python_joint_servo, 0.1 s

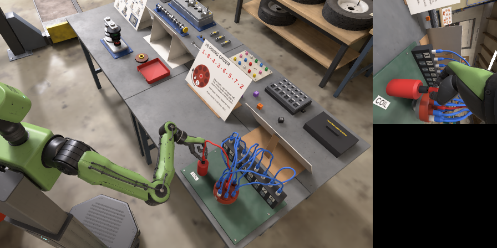R joints -1 59 108 -105 32, 368 -581 977, -47 -55 -69, 72 -70 7, 2, tips 15 36 123, 16 61 125, 7 45 62, -10 42 56. Torso joints 718. Base. Camera -247 -697 2113, 56 18 -81, 31 -95 0
arm.servo_j([-0.010, 1.035, 1.893, -1.833, 0.553])
arm.gripper.move(0.002)
arm.move_thumb(0.015, 0.036, 0.123)
arm.move_index(0.016, 0.061, 0.125)
arm.move_middle(0.007, 0.045, 0.062)
arm.move_ring(-0.010, 0.042, 0.056)
torso.move(0.718)
base.move(0.000, 0.000, 0.000)

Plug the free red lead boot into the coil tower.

arm.servo_j([-0.023, 1.031, 1.888, -1.817, 0.548])
arm.gripper.move(0.000)
arm.move_thumb(0.020, 0.073, 0.103)
arm.move_index(0.024, 0.022, 0.103)
base.move(0.000, 0.000, -0.001)
